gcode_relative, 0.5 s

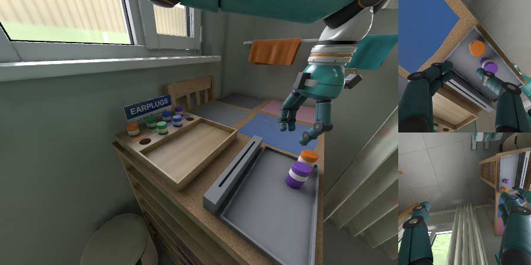R 428 -270 465, 0 0 -100, 0 100 0, 126, tips 0 -75 146, 12 74 147, -12 74 147. L 533 98 110, -1 0 -100, -68 -74 1, 43, tips 0 31 146, 12 -29 147, -12 -29 147. Base. Head 46 31. Camera 171 64 277, 59 61 -52, 72 -70 0

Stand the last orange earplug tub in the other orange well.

T2 G91 G1 X10.2 Y-42.0 Z-20.7 A-0.1 B-0.2 C2.8 S42.9
